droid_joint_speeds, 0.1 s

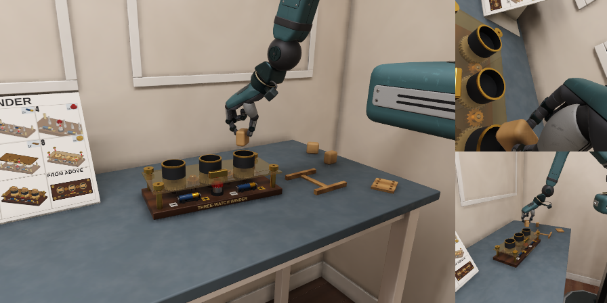R joints -17 41 123 -24 -27, 547 147 168, 18 -23 -96, 79 62 0, 12, tips 15 28 124, 15 66 125, 7 45 63. Torso joints 826. Base. Camera -186 591 385, 84 -45 -31, -48 -88 1

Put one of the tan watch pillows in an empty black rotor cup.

[0.03, 0.15, -0.04, -0.11, -0.02, 1.00, 0.000, 0.000, 0.000, 0.000, 0.000, 0.000, 0.000, 0.000, 0.000, 0.001, 0.000, 0.000, 0.00]
